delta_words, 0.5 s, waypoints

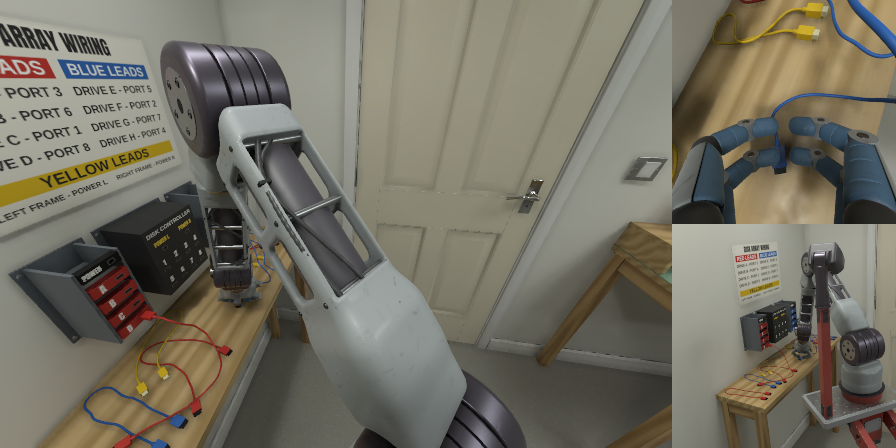R -299 574 534, -27 83 49, 96 18 23, 9, tips 18 -13 131, 18 13 130, -18 13 131, -18 -13 130. Base. Camera 1414, 0 51 86, 100 0 0

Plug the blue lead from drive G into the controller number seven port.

R left 5 down 6 near 3 open 1t500499500i500500500m500500500r500500500 B500500499
